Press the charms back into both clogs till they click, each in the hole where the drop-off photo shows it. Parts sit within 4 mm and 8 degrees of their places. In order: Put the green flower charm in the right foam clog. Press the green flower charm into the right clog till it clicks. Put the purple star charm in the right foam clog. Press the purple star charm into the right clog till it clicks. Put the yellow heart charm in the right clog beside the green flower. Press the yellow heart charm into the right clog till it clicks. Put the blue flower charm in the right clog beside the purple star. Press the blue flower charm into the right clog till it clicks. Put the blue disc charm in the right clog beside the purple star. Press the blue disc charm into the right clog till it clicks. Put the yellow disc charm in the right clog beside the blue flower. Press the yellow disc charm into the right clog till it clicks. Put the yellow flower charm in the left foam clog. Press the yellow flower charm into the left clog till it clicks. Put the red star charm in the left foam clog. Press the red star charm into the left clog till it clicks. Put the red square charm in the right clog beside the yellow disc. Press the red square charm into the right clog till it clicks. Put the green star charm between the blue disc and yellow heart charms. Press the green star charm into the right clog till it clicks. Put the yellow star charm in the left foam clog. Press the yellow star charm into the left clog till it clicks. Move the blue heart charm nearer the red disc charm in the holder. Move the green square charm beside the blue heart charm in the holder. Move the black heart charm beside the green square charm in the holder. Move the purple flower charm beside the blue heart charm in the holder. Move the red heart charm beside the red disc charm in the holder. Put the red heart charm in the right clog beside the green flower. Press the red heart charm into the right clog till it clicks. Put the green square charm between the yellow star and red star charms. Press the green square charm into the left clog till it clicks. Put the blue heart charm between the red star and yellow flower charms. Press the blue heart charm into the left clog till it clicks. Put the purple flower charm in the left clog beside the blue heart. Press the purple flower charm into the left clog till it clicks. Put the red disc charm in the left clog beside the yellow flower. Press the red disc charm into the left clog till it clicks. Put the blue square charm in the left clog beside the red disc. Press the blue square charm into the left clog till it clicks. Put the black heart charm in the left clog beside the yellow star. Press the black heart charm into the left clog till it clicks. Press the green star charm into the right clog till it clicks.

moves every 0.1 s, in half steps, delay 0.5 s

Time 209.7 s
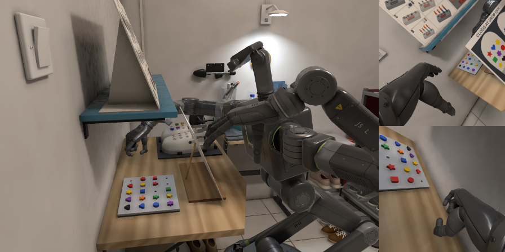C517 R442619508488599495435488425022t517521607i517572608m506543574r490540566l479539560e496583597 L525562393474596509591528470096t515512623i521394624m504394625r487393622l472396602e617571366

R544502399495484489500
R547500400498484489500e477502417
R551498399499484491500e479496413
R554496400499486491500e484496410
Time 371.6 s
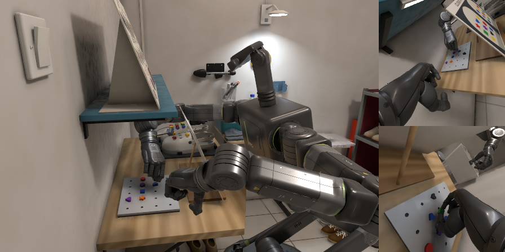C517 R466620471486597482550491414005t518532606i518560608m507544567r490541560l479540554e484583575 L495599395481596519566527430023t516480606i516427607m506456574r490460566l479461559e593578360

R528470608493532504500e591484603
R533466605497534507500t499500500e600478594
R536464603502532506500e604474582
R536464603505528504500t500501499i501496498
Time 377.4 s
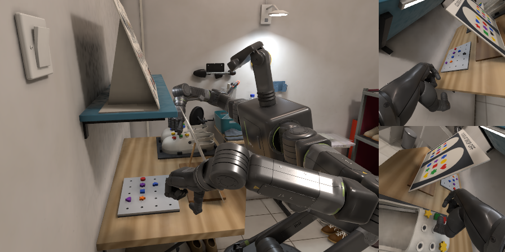C517 R487605546497600494485493401014t517526606i517568608m506544573r490542564l478540558e539577629 L495599396481596519566527430023t516480606i516427607m506456574r490460566l479461559e593578360

R501516502l500499501
R501528502
R503542501
R502540499t501498503
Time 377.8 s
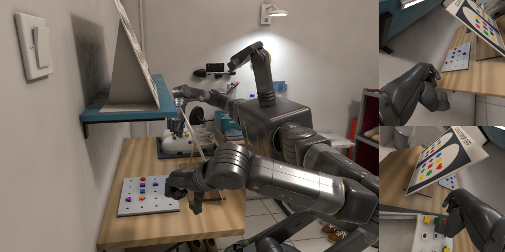C517 R487606544499600493480493402014t517526606i517568608m506544574r490541565l479540559e538577629 L495599396481596519566527430023t516480606i516427607m506456574r490460566l479461559e593578360

R501536497
Rt502496506
Rt502495507
Rt502495507
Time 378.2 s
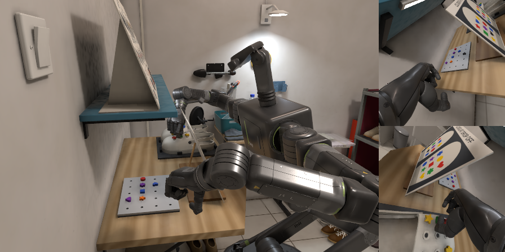C517 R487608545498600493479493402012t517528603i517568608m506544574r490540566l479539560e540577629 L496599396481596519566527430023t516480606i516427607m506456574r490460566l479461559e593578360

R499522496t502488509i499505500
R499500496t502486509i499505499
R497484495493496500500t502486509
R493472493488496503500t502487507
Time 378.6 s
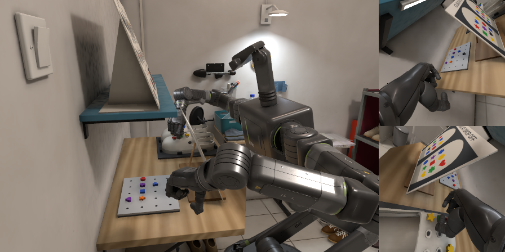C517 R488609545497600495479494402011t516529601i517568608m506544574r490540566l479539560e539577629 L496599396481596519566527430023t516480606i516427607m506456574r490460566l479461559e592578360

R484472487481494508500
R475478476475492514500t500500499
R469494460474486515500t499506496
R469504446473480513500t499507495e466506489
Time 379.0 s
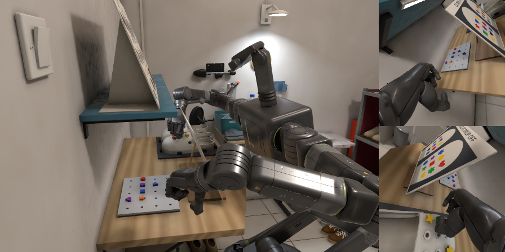C517 R487607544498600495480495402019t517524606i517572608m506544574r490540566l479539560e538578629 L496600395481596519566527430023t516480606i516427607m506456574r490460566l479461559e593578359

R472510432476474511500t499505497e445506479
R476512423482468509500
R482516418493466507500
R484518417501464504500t500501500
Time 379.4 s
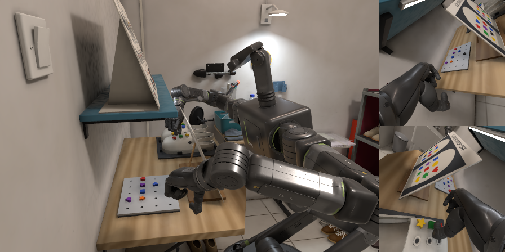C517 R484603541494599484484483403029t518514611i517573607m506544574r490540566l479539560e537578628 L495599396481596519566527430023t516480606i516427607m506456574r490460566l479461559e593578360

R486518421505464504500
R486518423508464504500
R486518428511464505500
R487516429513464506500
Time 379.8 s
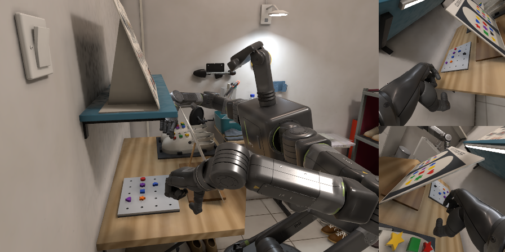C517 R478605527491594468503468405022t517521607i517573607m506544574r490540566l479539560e527579624 L495599396481596519566527430023t516480606i516427607m506456574r490460566l479461559e593578360

R488516434512464507500e431498414
R489516433512464507500e436494410
R490516437512466507500
R490518437512466507500
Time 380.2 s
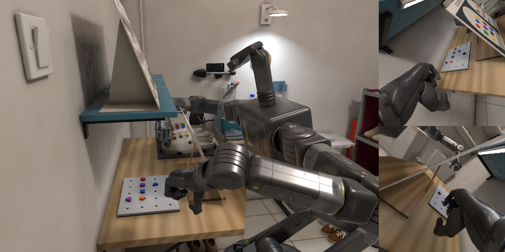C517 R474609509497595469530471409021t517522607i517573607m506544574r490540566l479539560e504583607 L495599396481596519566527430023t516480606i516427607m506456574r490460566l479461559e593578360

R489516440510466508500
R491516439510464508500
R490516442508464509500
R489516443508466509500e479490402
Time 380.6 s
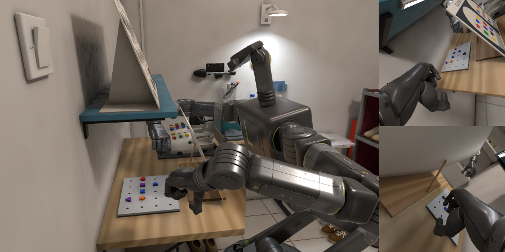C517 R472613496500597477553480418021t517522606i517573607m506544574r490540566l479539560e490583589 L495599396481596519566527430023t516480606i516427607m506456574r490460566l479461559e593578360

R490518449507468507500e486490409
R494518454505472508500
R496522464504478507500
R495522474503484505500
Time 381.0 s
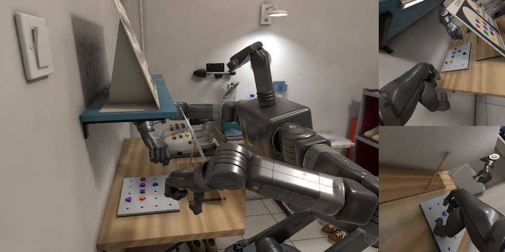C517 R469617483500599484573489432021t517522606i517573607m506544574r490540566l479539560e483583569 L495599395481596519566527430023t516480606i516427607m506456574r490460566l479461559e593578360

R498518487
R501510494500496500500
hold
hold
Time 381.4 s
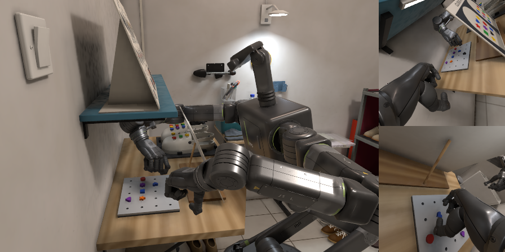C517 R467621473498599489586496449021t517522606i517573607m506544574r490540566l479539560e481582553 L495599395481596519566527430023t516480606i516427607m506456574r490460566l479461559e593578360

hold
hold
hold
R501496504
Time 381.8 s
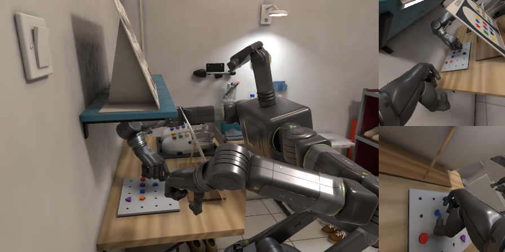C517 R467624470498599490589497454021t517522606i517573607m506544574r490540566l479539560e481583549 L495599395481596519566527430023t516480606i516427607m506456574r490460566l479461559e593578360

hold
hold
hold
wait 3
R504516502499498503500t500505500i500495500
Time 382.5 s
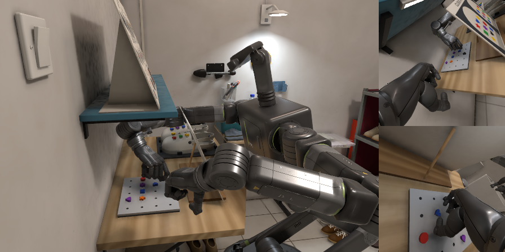C517 R466624470498599490589497454021t517522606i517573607m506544574r490540566l479539560e481582550 L495599395481596519566527430023t516480606i516427607m506456574r490460566l479461559e593578360

R506534501
R504532502
R501516502i500495500
hold
Rt501502500i501495500
Rt501503500i501495500
hold
Rt500503500i500496501
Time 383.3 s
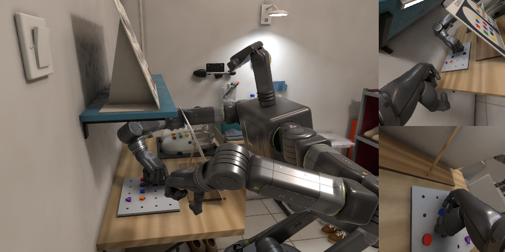C517 R467629470497599490589498455015t517526607i517568607m506544574r490540566l479539560e481585550 L495599395481596519566527430023t516480606i516427607m506456574r490460566l479461559e593578360

Rt500503500i500496501
Rt500503500i500501500
Rt500500499i500499499l500500499
Rt500501498i500497498m500500497r500500497l501500498
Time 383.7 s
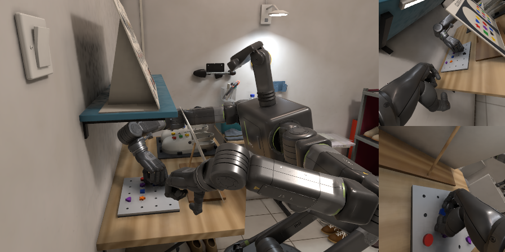C517 R467630470497599490589498455010t517528606i518563607m506544574r490540566l479539560e481585550 L495599395481596519566527430023t516480606i516427607m506456574r490460566l479461559e593578360

Rl501500497
Rt501502499m500500497r500500497
Rm500500497r500500497l501500497
R502490503m500500497
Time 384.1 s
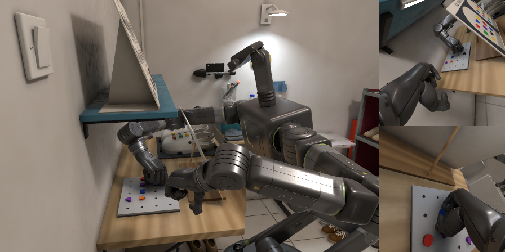C517 R467629470497599490589498455007t517531607i518562608m506544574r490540566l478539560e481585550 L496599395481596519566527430023t516480606i516427607m506456574r490460566l479461559e593578360

R501482504m500500497r500501498l500501498
R502466511500502500500t499501500m500500497r500501498e498478508
R503458519499508498500
R507460536498520497500r500501499l500501499
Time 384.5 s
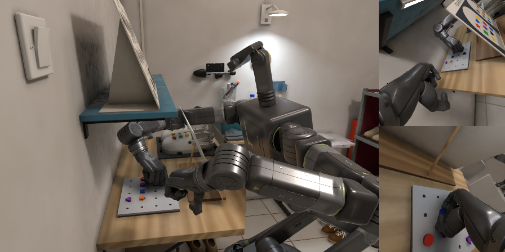C517 R467630470497599490589498455006t518531606i518561607m506544571r490540563l479539557e481586550 L495599395481596519566527430023t516480606i516427607m506456574r490460566l479461559e593578360

R508470552497530495500
R510482566494536494500
R509488568494536494500
R510490570494538494500e527502599
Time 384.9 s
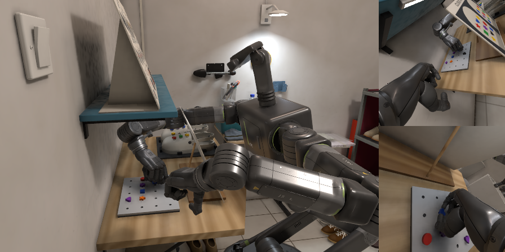C517 R467626471497599490589498454006t518531606i518561607m506544567r490541560l479540554e481582552 L495599395481596519566527430023t516480606i516427607m506456574r490460566l479461559e593578360

R511490567495538496500e532496596
R512490566495540496500e539498596
R512490566493538497500e545500590
R513488563493538497500
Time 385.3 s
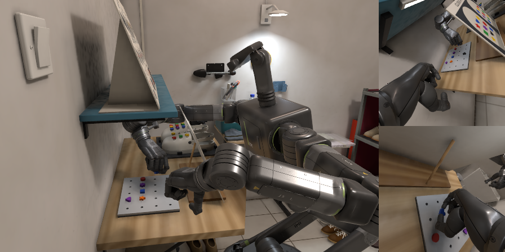C517 R468620481497599488577494437006t518531606i518561607m506544566r490542559l479541554e483583571 L495599396481596519566527430023t516480606i516427607m506456574r490460566l479461559e593578360

R515488562494538499500
R515488559497538499500
R514486558497538502500
R513484556497540502500
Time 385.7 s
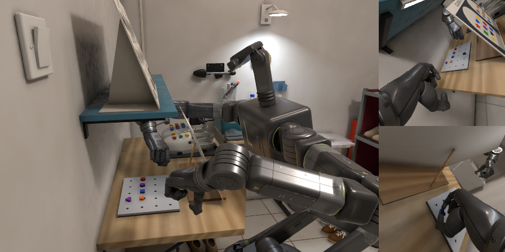C517 R470619494496599485557490419006t518531606i518561607m506544566r490542559l479541554e491582590 L495599395481596519566527430023t516480606i516427607m506456574r490460566l479461559e593578360

R515482555498540501500
R515480552500538500500
R515480552501538502500
R513478553501538502500
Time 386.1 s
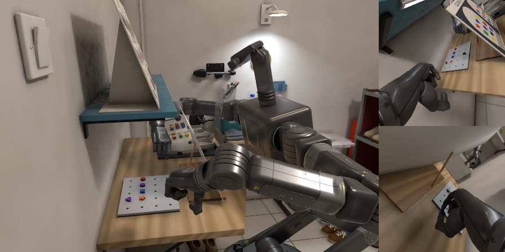C517 R472617505493598483537487408006t518531606i518561607m506544566r490542559l479541554e499582602 L495599396481596519566527430023t516480606i516427607m506456574r490460566l479461559e593577360

R513474556503538501500
R510470558506540498500
R508468559508538497500
R506468563507538496500
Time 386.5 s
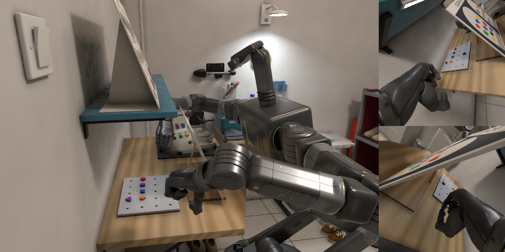C517 R475613517487598485507486401006t518531606i518561607m506544566r490542559l479541554e515579617 L495599396481596519566527430023t516480606i516427607m506456574r490460566l479461559e593577360

R506470568508538495500
R505472573507538493500
R503476574507536493500
R501482571506532494500
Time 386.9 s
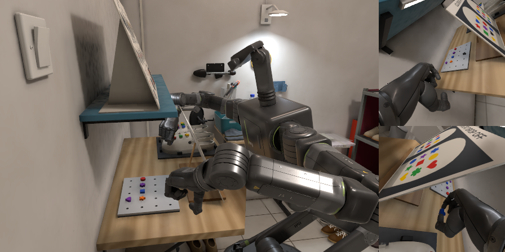C517 R477609527484598491484488402006t518531606i518561607m506544566r490542559l479541554e523577623 L495599396481596519566527430023t516480606i516427607m506456574r490460566l479461559e593577360

R501490564504528495500
R502498551502520496500
R503506537502514496500
R500504519502508499500
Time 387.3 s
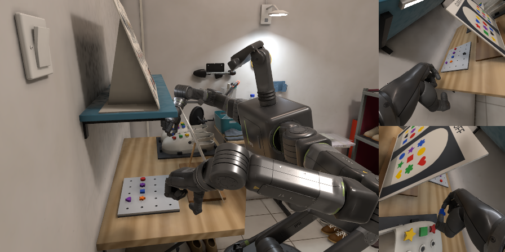C517 R478603543487599500455494411006t518531606i518561607m506544566r490542559l479541554e536576628 L495599396481596519566527430023t516480606i516427607m506456574r490460566l479461559e593577360

R502502506
hold
hold
R500498500
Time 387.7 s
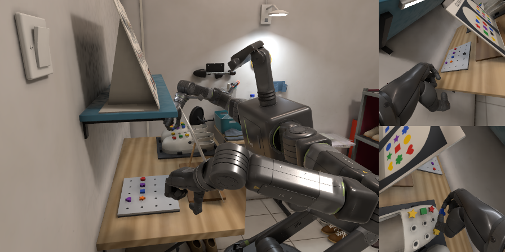C517 R478601554490599504441498420006t518531606i518561607m506544566r490542559l479541554e543576630 L495599396481596519566527430023t516480606i516427607m506456574r490460566l479461559e593577360

hold
hold
hold
hold
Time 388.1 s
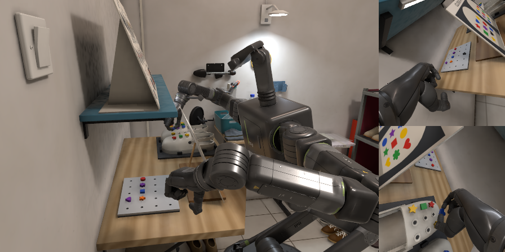C517 R478602556491599505438499422006t518531606i518561607m506544566r490542559l479541554e545576631 L495599396481596519566527430023t516480606i516427607m506456574r490460566l479461559e593577360

hold
hold
R502498499
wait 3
R503518501500502500500
R504538499500504500500
R503540501500504500500
R503524501
R501514502
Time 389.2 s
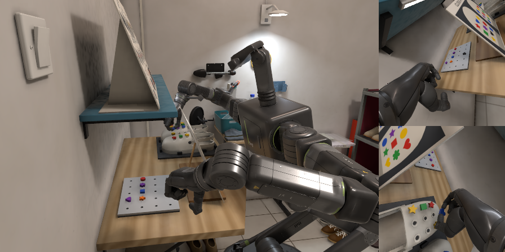C517 R478602556491599505438499422006t518531606i518561607m506544566r490542559l479541554e544576630 L495599396481596519566527430023t516480606i516427607m506456574r490460566l479461559e593577360

R501510502
hold
hold
hold
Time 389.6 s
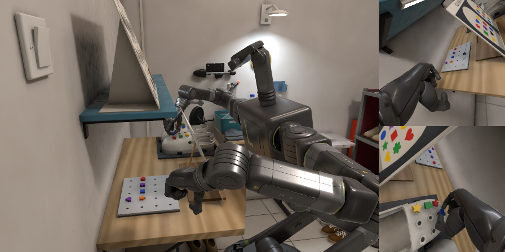C517 R479609556491599506436499423006t518531606i518561607m506544566r490542559l479541554e546576631 L495599396481596519566527430023t516480606i516427607m506456574r490460566l479461559e593577360

R502500499i500498500
R502504499t500499500i500499500
Ri500501500
R501498502t500498500i500502500
